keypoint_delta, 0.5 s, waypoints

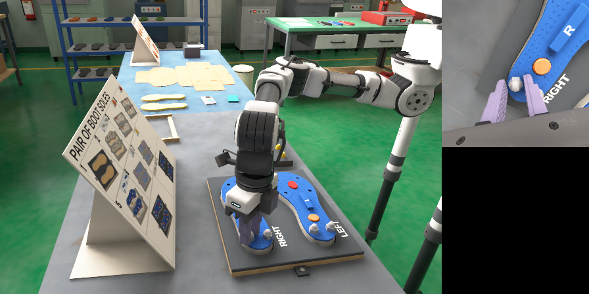R 65 459 489, 0 100 0, 59 0 81, 25. Base. Camera 510, 1 48 88, 100 -2 0

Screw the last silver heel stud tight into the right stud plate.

R500500500550501499449501502 B500500500
